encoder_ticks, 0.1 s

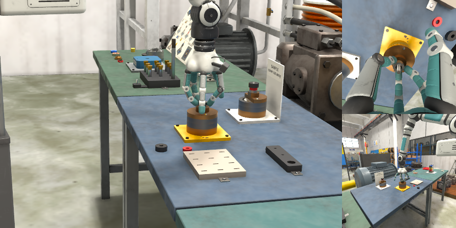R joints 4 55 108 0 17 -138, 529 -29 103, 0 0 -100, -69 72 0, 25, tips 0 -22 147, 89 -29 145, 12 16 146, -12 16 147, -89 -29 145. Torso joints 913. Base. Camera -222 -1446 542, 40 87 -29, 91 -41 2
2090,2674,3276,2051,2240,482,25,0,-22,147,89,-29,145,12,16,146,-12,16,147,-89,-29,145,913,0,0,2048

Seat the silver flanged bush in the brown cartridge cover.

2089,2667,3280,2051,2242,483,27,0,-22,146,91,-30,144,13,17,146,-13,17,147,-91,-30,144,913,0,0,2048
